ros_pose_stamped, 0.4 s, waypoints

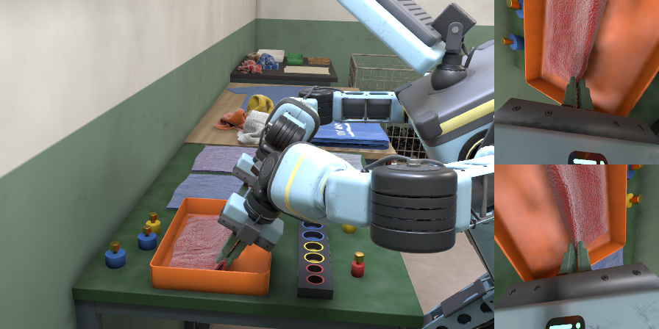R 569 40 48, 50 11 -86, 86 6 50, 6. L 551 259 45, 50 -3 -86, -86 -7 -50, 4. Base. Camera 391 1072 530, 14 -93 -33, -99 -16 2
right_pose: {position: {x: 0.5692, y: 0.0400, z: 0.0476}, orientation: {x: 0.650, y: 0.713, z: 0.215, w: 0.151}}
right_gripper: {position: 0.0056}
left_pose: {position: {x: 0.5505, y: 0.2594, z: 0.0452}, orientation: {x: -0.702, y: 0.663, z: -0.201, w: 0.165}}
left_gripper: {position: 0.0042}
base: {forward: 0.0000, left: 0.0000, turn_left: 0.000}

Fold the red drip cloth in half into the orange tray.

right_pose: {position: {x: 0.5525, y: 0.0383, z: 0.0322}, orientation: {x: 0.647, y: 0.711, z: 0.226, w: 0.158}}
right_gripper: {position: 0.0070}
left_pose: {position: {x: 0.5335, y: 0.2581, z: 0.0297}, orientation: {x: -0.699, y: 0.660, z: -0.210, w: 0.176}}
left_gripper: {position: 0.0000}
base: {forward: 0.0007, left: -0.0006, turn_left: 0.000}
